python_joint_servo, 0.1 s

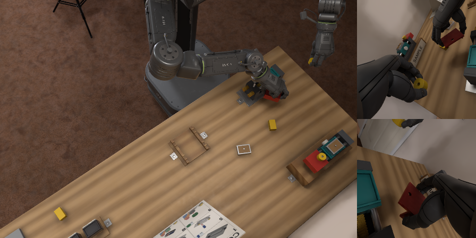R joints 94 36 -108 108 46 -45 58, 559 -48 895, 17 2 -98, 82 56 15, 52, tips 13 8 104, 20 72 105, 6 73 105, -8 34 49, -18 34 44. L joints 107 50 -111 107 78 -38 25, 560 131 958, 11 -4 -99, -76 64 -11, 17, tips 14 -25 105, 20 -55 105, 5 -54 105, -8 -36 47, -18 -35 43. Torso joints 665. Base. Camera 789 -659 1955, -31 23 -92, 59 80 0
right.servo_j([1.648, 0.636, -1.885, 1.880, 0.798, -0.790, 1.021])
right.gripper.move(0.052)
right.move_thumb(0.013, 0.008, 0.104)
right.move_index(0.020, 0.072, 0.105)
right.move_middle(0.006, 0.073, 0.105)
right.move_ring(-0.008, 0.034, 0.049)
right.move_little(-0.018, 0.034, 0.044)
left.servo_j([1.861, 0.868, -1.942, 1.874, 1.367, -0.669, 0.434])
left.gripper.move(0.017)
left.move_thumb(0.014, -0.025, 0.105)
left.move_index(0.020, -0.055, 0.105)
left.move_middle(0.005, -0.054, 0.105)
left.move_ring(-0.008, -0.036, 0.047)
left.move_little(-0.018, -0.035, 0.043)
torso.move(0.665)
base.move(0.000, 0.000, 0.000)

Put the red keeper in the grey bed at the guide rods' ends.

right.servo_j([1.657, 0.676, -1.848, 2.033, 0.718, -1.038, 1.253])
right.gripper.move(0.037)
right.move_thumb(0.013, 0.020, 0.104)
right.move_index(0.019, 0.066, 0.105)
right.move_middle(0.005, 0.066, 0.104)
left.servo_j([1.862, 0.868, -1.942, 1.874, 1.367, -0.670, 0.434])
left.gripper.move(0.002)
left.move_thumb(0.016, -0.039, 0.101)
left.move_index(0.019, -0.047, 0.103)
left.move_middle(0.005, -0.049, 0.103)
left.move_ring(-0.008, -0.035, 0.048)
